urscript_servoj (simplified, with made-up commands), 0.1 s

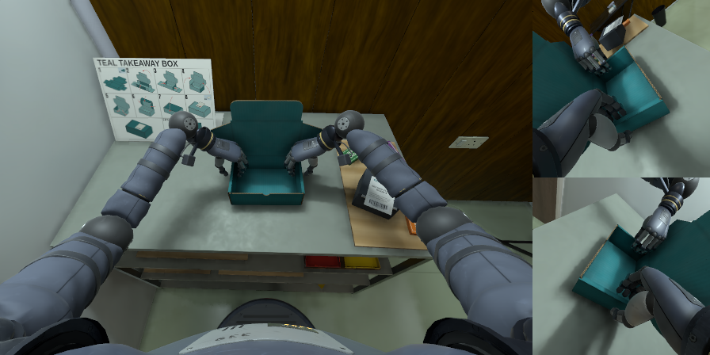R joints 44 26 -42 77 -105 78 122, 559 -112 865, 0 0 -100, 7 100 0, 30, tips 15 24 124, 21 69 125, 4 69 125, -13 70 122, -28 71 110. L joints 40 20 -31 76 67 -85 -60, 560 112 862, 0 0 -100, -7 100 0, 30, tips 15 -24 124, 21 -69 126, 4 -69 125, -12 -69 121, -27 -71 109. Torso joints 735. Base. Head 0 54. Camera 124 0 1437, 59 0 -81, 0 -100 0
right: servoj([0.7644, 0.4451, -0.7245, 1.3360, -1.8243, 1.3670, 2.1362])
right: rq_move(176)
right: set_thumb([0.015, 0.024, 0.124])
right: set_index([0.021, 0.069, 0.125])
right: set_middle([0.004, 0.069, 0.125])
right: set_ring([-0.013, 0.070, 0.122])
right: set_little([-0.028, 0.071, 0.110])
left: servoj([0.6902, 0.3496, -0.5430, 1.3272, 1.1701, -1.4800, -1.0497])
left: rq_move(176)
left: set_thumb([0.015, -0.024, 0.124])
left: set_index([0.021, -0.069, 0.126])
left: set_middle([0.004, -0.069, 0.125])
left: set_ring([-0.012, -0.069, 0.121])
left: set_little([-0.027, -0.071, 0.109])
set_torso([0.735])
set_base([0.000, 0.000, 0.0000])
set_head([0.0000, 0.9430])

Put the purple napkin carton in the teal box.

right: servoj([0.7957, 0.4677, -0.7134, 1.3900, -1.8041, 1.4118, 2.1878])
right: rq_move(128)
right: set_thumb([0.015, 0.012, 0.124])
right: set_index([0.021, 0.081, 0.125])
right: set_middle([0.004, 0.081, 0.125])
right: set_ring([-0.013, 0.082, 0.122])
right: set_little([-0.028, 0.083, 0.110])
left: servoj([0.7149, 0.3624, -0.5326, 1.3780, 1.1845, -1.5254, -0.9995])
left: rq_move(174)
left: set_index([0.021, -0.070, 0.126])
